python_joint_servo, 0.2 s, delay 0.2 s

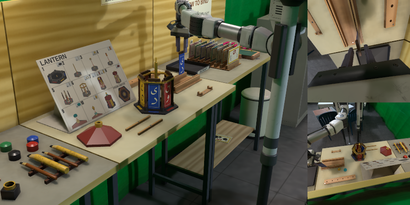R joints -24 94 89 53 -93 -94 38, 909 -39 159, -2 -1 -100, 92 38 -2, 32. Torso joints 675. Base. Camera -686 1158 677, 78 -50 -38, -54 -84 0
arm.servo_j([-0.411, 1.636, 1.545, 0.928, -1.626, -1.639, 0.661])
arm.gripper.move(0.032)
torso.move(0.675)
base.move(0.000, 0.000, 0.000)

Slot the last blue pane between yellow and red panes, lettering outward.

arm.servo_j([-0.414, 1.624, 1.547, 0.933, -1.618, -1.629, 0.659])
